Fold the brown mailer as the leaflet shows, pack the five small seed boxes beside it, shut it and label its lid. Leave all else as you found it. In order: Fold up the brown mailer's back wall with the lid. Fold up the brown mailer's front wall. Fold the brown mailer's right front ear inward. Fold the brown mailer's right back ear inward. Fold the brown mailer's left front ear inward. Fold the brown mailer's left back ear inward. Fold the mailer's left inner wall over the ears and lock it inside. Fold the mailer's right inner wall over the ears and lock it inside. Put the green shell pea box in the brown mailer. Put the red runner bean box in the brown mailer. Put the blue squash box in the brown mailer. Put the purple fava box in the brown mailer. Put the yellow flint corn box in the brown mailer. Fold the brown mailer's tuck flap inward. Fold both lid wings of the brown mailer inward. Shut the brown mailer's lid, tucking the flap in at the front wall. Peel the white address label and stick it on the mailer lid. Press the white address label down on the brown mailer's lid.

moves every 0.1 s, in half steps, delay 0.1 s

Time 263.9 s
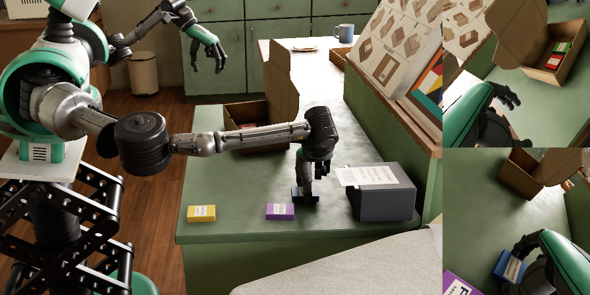C524 R539634491500600500504500600042t515517625i524574626m507574626r490540566l479539560e459588459 L482602632500600500405500532057t515489625i524417626m506417625r490460566l479461560e400596682

Rt500508498i499497499m500497498r500500498l500501499
Rt501514497i499494499m499494498r500500497l500500497
R498494500t501515497i499493499m499493498r500500497
R500472500i500492499m500492498r500500497l501500497e502482498
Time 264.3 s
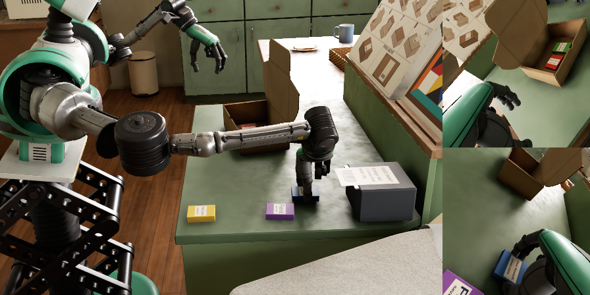C524 R539634491500600500504500600041t515518624i523574625m506574625r490540564l479539558e459588459 L482602632500600500405500532057t515489625i524417626m506417625r490460566l479461560e400596682

R500452500t501514498r500500497
R500462500r500500497l501501498
Rr500500497l500500498
hold
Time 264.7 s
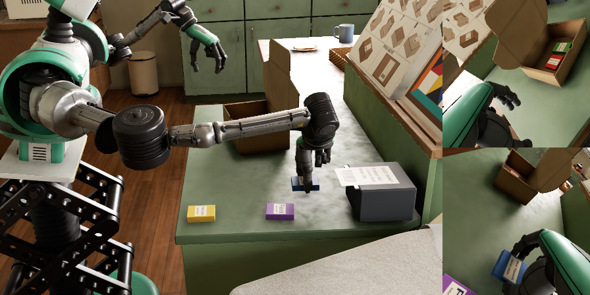C524 R538627491501600500504500600040t515518624i524573625m507573625r490540560l479540555e459585458 L482602632500600500405500532057t515489625i524417626m506417625r490460566l479461560e400596682

Ri499493499r500501497l500500498
R498494504
R489464525500504500500
R480434546500510500500r499501499l500501499
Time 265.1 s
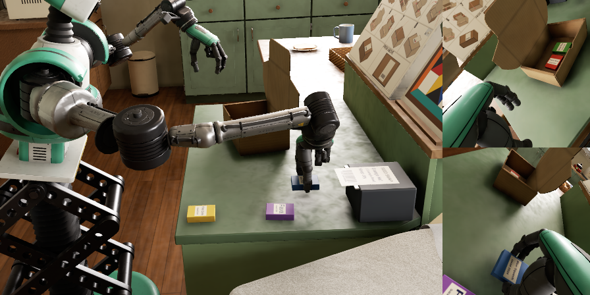C524 R538627492500600500504500600040t515518624i524573625m507573625r490541557l479540553e459585458 L482602632500600500405500532057t515489625i524417626m506417625r490460566l479461560e400596682

R475436551500520500500
R478460546500532500500
R481480538502536502500r500501499l500501499
R482486532502538500500
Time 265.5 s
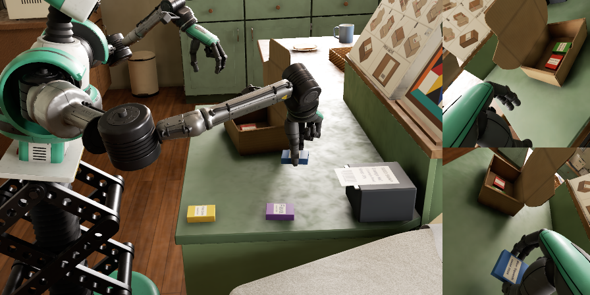C524 R534616502500600499521501598040t515518624i524573625m507573625r490542557l478541552e455582453 L482602632500600500405500532057t515489625i524417626m506417625r490460566l479461560e400596682

R482490530502538500500
R482492530502538500500e477488477
R484492530500538500500
R484492530500538500500
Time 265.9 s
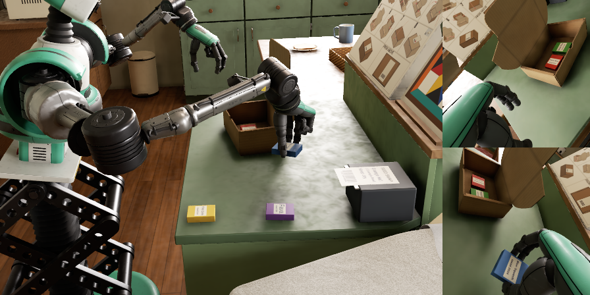C524 R530614508500600500547500588040t515518624i524573625m507573625r490542556l478541551e449581447 L482602632500600500405500532057t515489625i524417626m506417625r490460566l479461560e400596682

R484492532502536500500
R481492536502536500500
R481492540500538500500
R480492544500538500500
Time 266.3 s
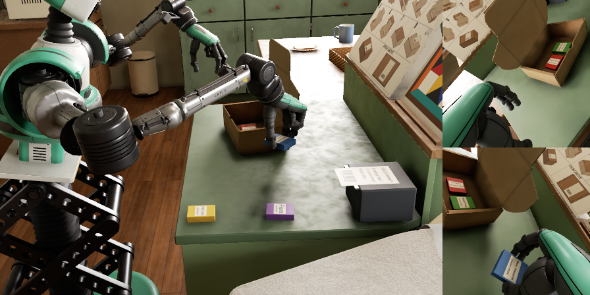C524 R527613515500600500569500572040t515518624i524573625m507573625r490542556l478541551e447580445 L482602632500600500405500532057t515489625i524417626m506417625r490460566l479461560e400596682

R477492552500538500500
R474490559500538502500
R473488565500538502500
R473490571500536500500e536484535
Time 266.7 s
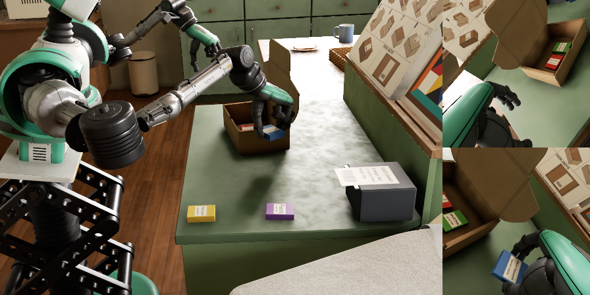C524 R522611526500600500586500550040t515518624i524573625m507573625r490542556l478541551e449578447 L482602632500600500405500532057t515489625i524417626m506417625r490460566l479461560e400596682

R473494581500534500500e546484548
R476494594500532500500e558486568
R482500605500524502500e560488578
R488502607500516500500
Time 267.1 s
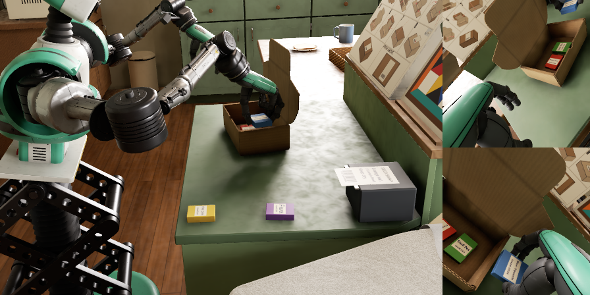C524 R517610544500600500596500528040t515518624i524573625m507573625r490542556l478541551e458576457 L482602632500600500405500532057t515489625i524417626m506417625r490460566l479461560e400596682

R491512604500510500500
R490524593500508500500
R494546562502506500500
R496564530
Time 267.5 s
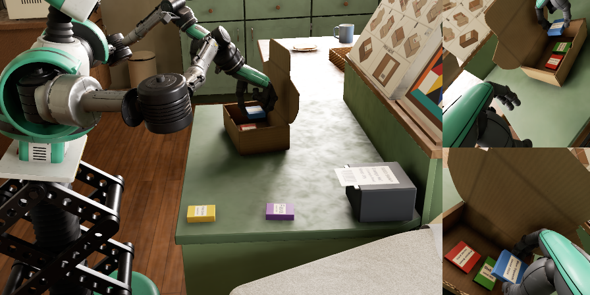C524 R515614564500600499598500521040t515518624i524573625m507573625r490542556l478541551e469575475 L482602632500600500405500532057t515489625i524417626m506417625r490460566l479461560e400596682

R497566508e501524504
R498558500500500500500e500518500
R500544498
R500534500
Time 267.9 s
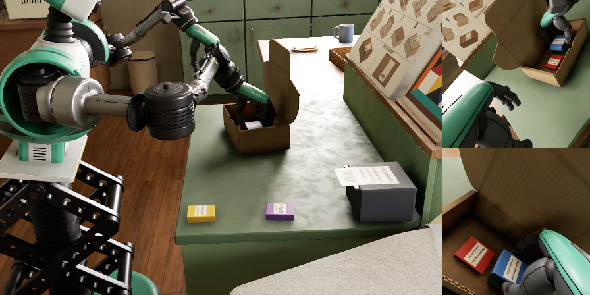C524 R515627566500600500598500520040t515518624i524573625m507573625r490542556l478541551e470580478 L482602632500600500405500532057t515489625i524417626m506417625r490460566l479461560e400596682

R500518500
hold
hold
hold
R498500500t502511498i499494499m499495499r500501500
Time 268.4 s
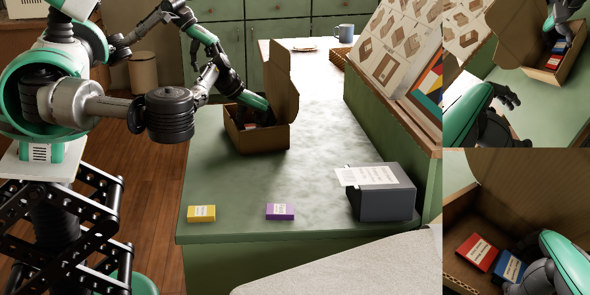C524 R515630566500600500598500520040t515518624i524573625m507573625r490542556l478541551e470582478 L482602632500600500405500532057t515489625i524417626m506417625r490460566l479461560e400596682

Rt500504500i500498500m500498500r500501500
Rt500499500i500501500m500501500r500499500
Rt500499500i500501500r500499500
Rt500499500i500502500m500502500
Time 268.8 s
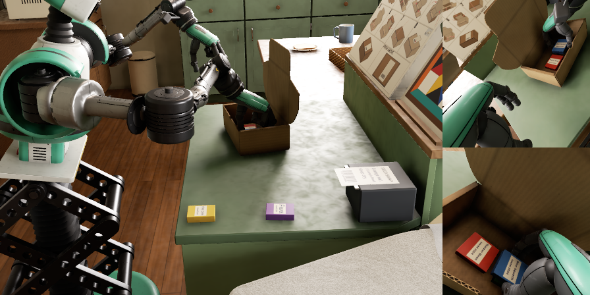C524 R515630566500600500598500520043t515517625i524574626m507574625r490543556l478541551e470582478 L482602632500600500405500532057t515489625i524417626m506417625r490460566l479461560e400596682

Rt500498500i500502500m500503500
Rt500496500i500505500m500505500r500500501l500499501
Rt500498500r500498503l501498503
Rr500499506l501498505
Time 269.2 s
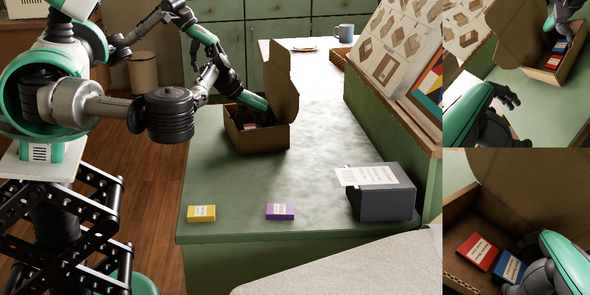C524 R515630566500600500598500520048t515514625i524577626m507578625r490542556l478541551e470582478 L482602632500600500405500532057t515489625i524417626m506417625r490460566l479461560e400596682

hold
R500494500r500500503
R500466500r500500502l500500502
R501434496t500499500i500501500m500501500r500500502
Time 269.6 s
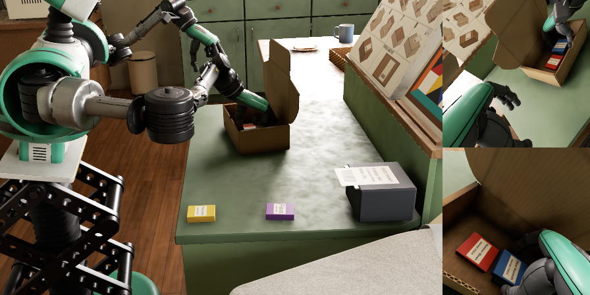C524 R515630566500600500598500520052t515513624i524580626m507580625r490541562l479539556e470582478 L482602632500600500405500532057t515489625i524417626m506417625r490460566l479461560e400596682

R503418480500498500500r500500502l500500502
R503424458500496500500t500498500i500502500m500503500r500500502e486466466
R505450428500494500500t500497500i500503500m500503500r500500502l500500502e472478438
R508476406500492500500e460494422
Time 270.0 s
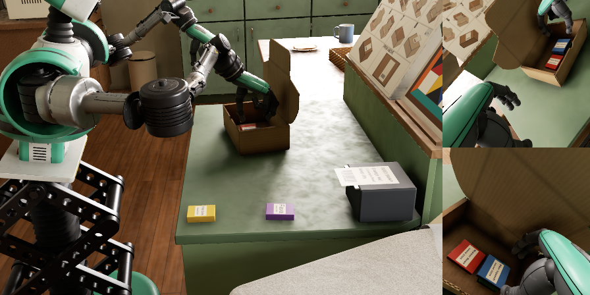C524 R515615562500600500598500521054t515512624i524581626m507581625r490541565l478539558e469576474 L482602632500600500405500532057t515489625i524417626m506417625r490460566l479461560e400596682

R510496394500494500500t500496500i500504500m500504500e450504417
R508502394500496500500i500502500m500502500
R508506394500502500500t500496500i500504500m500504500
R508510394500508500500
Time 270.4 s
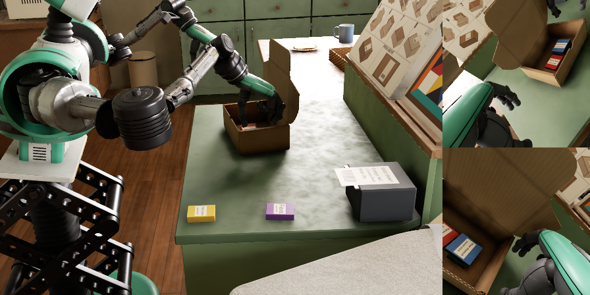C524 R517613542500600500597500525062t515508625i524585626m507585625r490541566l478539560e459576457 L482602632500600500405500532057t515489625i524417626m506417625r490460566l479461560e399596682

R510512394500514500500t500496500i500504500m500504500
R510514394500516502500
R510514394500518502500t500496500i500503500m500504500
R508514394498518500500i500503500
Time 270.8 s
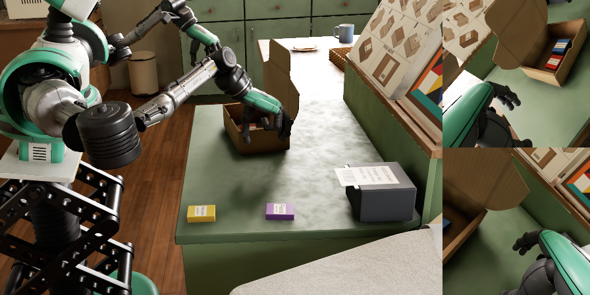C524 R519615520500600500598500517070t515504625i524589626m507589625r490541566l478539560e446578445 L482602632500600500405500532057t515489625i524417626m506417625r490460566l479461560e399596682

R507514396498518500500t500496500i500503500m500503500
R509514396498520500500i500503500m499503500
R510516394500520500500t500497500i500503500m499503500
R510514394500518500500t500497500i500503500m500503500
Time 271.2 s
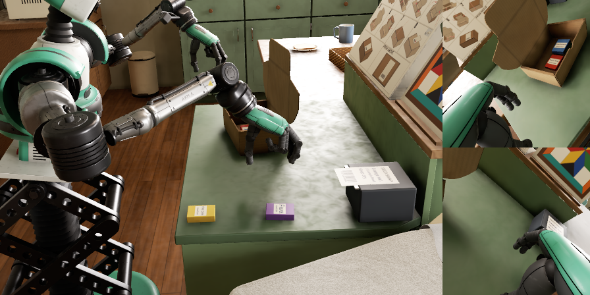C524 R521618498500600500600500504078t515500625i524593626m507593625r490541566l478539560e435579437 L482602632500600500405500532057t515489625i524417626m506417625r490460566l479461560e399596682

R508514394500518500500t500497500i500503500m500503500
R509514400498518500500
R504510436498512500500
hold
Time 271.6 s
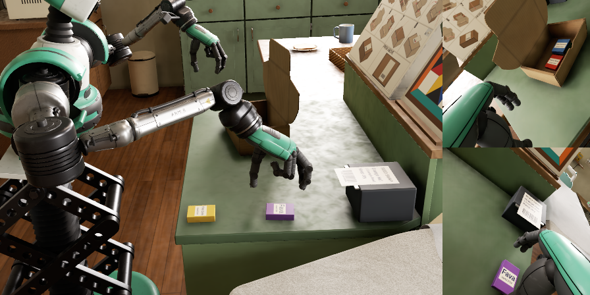C524 R523622476500600500600500491086t515496624i524597626m506597625r490541566l478539560e425579433 L482602632500600500405500532057t515489625i524417626m506417625r490460566l479461560e399596682

hold
R500498502500500500500
hold
hold
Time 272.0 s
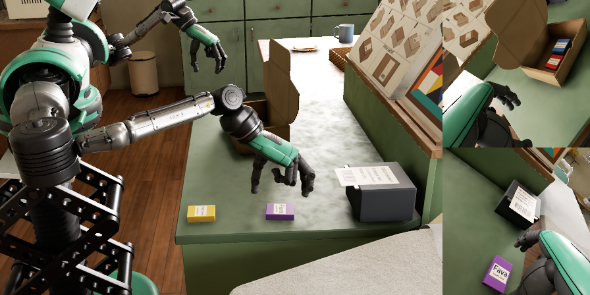C524 R523622473500600500599500489086t515496624i524597626m506597625r490541566l478539560e424579433 L482602632500600500405500532057t515489625i524417626m506417625r490460566l479461560e399596682

R500520500t500502500i499499500m500498500
R502540502500498500500t500503501
R500548502t500508501i500497500m500496500r500500498l501500498
R500540500500498500500t500503500i500497500m500496500r500499500l501500500
